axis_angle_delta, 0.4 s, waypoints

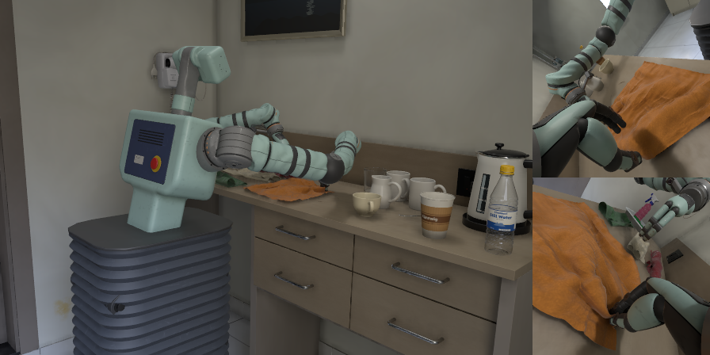R 638 -116 853, 4 0 -100, 7 100 0, 0, tips 12 35 105, 19 43 106, 3 42 105. L 584 55 931, 5 0 -100, 9 100 0, 40, tips 13 -13 104, 17 -66 105, 3 -66 105. Base. Camera -782 -1291 1259, 68 71 -20, 73 -69 2

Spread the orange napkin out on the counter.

right position: 0.1 -0.1 -0.1; gripper: 4.6; thumb: 0.1 -2.5 -0.1; index: -0.3 2.9 -0.3; middle: 0.0 2.6 -0.1
left position: 0.0 0.0 0.0; gripper: 4.0; thumb: 0.0 0.0 0.0; index: 0.0 0.0 0.0; middle: 0.0 0.0 0.0
base: 0.0 0.0 0.0
